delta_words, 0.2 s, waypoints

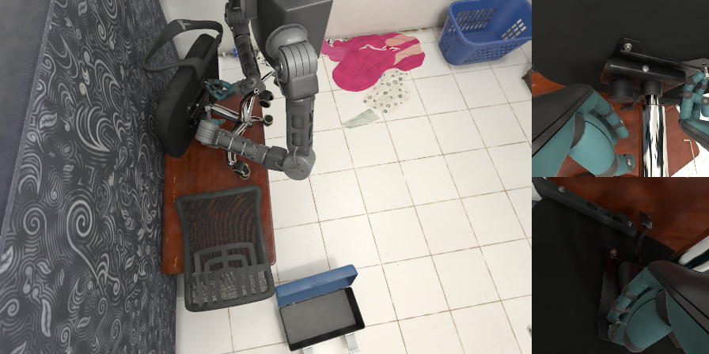R -239 1155 858, -90 -20 38, -32 90 -28, 3, tips 15 36 124, 24 53 125, 7 55 125, -10 42 57. L -190 1173 676, 53 62 58, 82 -55 -17, 22, tips 15 -29 124, 21 -66 126, 4 -66 125, -12 -66 122. Base. Camera 1839, 1 94 34, 100 -1 0

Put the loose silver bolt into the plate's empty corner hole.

R left 3 up 1 away 1 tipaway 1 close 3t501506498i499497499m500497499r500499501 L right 0t500500500i500500500m500500499r500501500 B500500500
